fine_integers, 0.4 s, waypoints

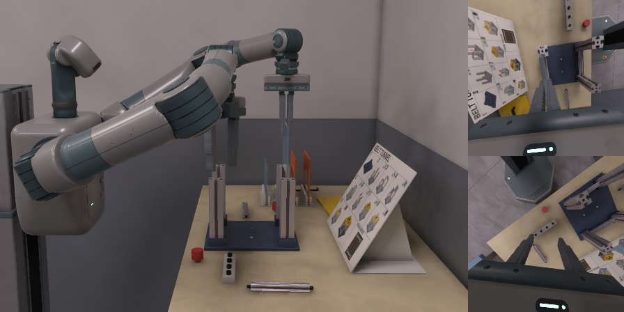R 473 -98 277, 0 0 -100, 68 73 0, 64. L 653 147 322, 0 -3 -100, -100 0 0, 5. Base. Camera 519 -1511 580, -1 98 -20, 100 1 0
47350,-9835,27737,-11448,-29236,-39,6393,65269,14664,32158,22028,-22124,346,541,0,0,0

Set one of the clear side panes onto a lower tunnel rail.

47286,-9792,27704,-11456,-29199,82,6393,65261,15015,31330,22005,-22151,346,36,57,23,7
